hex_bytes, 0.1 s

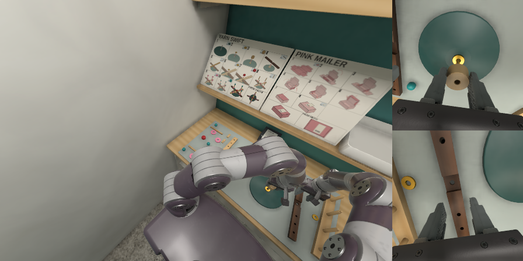R 566 753 201, 0 100 0, -82 0 58, 44. L 406 718 241, 9 98 18, -88 0 47, 39. Base. Camera 813, 0 75 66, 100 0 0

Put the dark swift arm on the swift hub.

8847F083080080080088081E7FF887800800800B11800800800
